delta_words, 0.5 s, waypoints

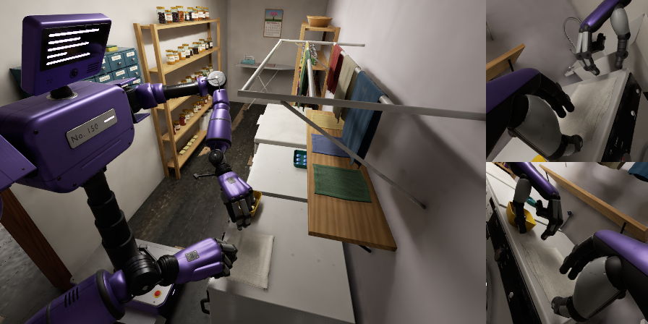R -75 870 529, 35 91 21, 78 -41 47, 60, tips 26 39 217, 42 125 219, 11 125 219, -17 70 116, -37 68 104. L -2 871 763, 22 91 -35, -48 41 78, 61, tips 26 -38 217, 41 -125 219, 11 -125 219, -18 -71 116, -38 -68 104. Camera 936, 2 56 83, 100 -3 0

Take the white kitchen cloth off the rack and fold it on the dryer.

R left 48 up 85 near 20 tipaway 0 close 1t500500500i500500500m500500500r500500500l501500500 L left 34 up 84 away 38 tipaway 0t500500500i500500500m500500500r500500500l500500500
